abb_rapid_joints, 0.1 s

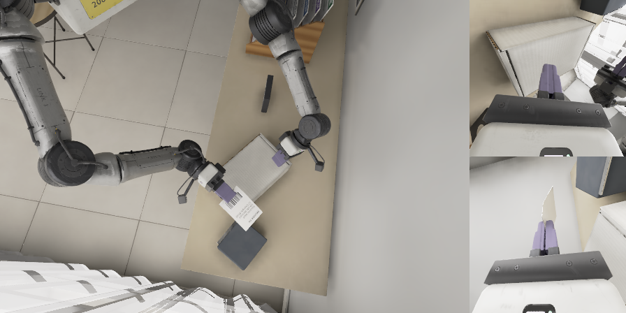R joints 64 24 -115 86 -31 -68 35, 614 -105 967, 98 10 -15, -15 -1 -99, 0. L joints 52 14 -59 41 91 -70 1, 623 104 907, -9 -61 -79, -11 -78 62, 0. Torso joints 502. Camera 759 -246 1891, -23 24 -94, 67 74 3
T_ROB_R: MoveAbsJ [63.7,24.5,-115.2,85.6,-30.8,-68.3,34.6], vmax, fine, tool0;
T_ROB_R: g_MoveTo 0.4;
T_ROB_L: MoveAbsJ [52.3,14.3,-58.6,41.2,90.9,-69.9,1.1], vmax, fine, tool0;
T_ROB_L: g_MoveTo 0.0;
Set_torso [502.4];

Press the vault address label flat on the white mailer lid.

T_ROB_R: MoveAbsJ [61.1,19.8,-114.4,88.5,-29.4,-76.8,30.9], vmax, fine, tool0;
T_ROB_L: g_MoveTo 0.2;
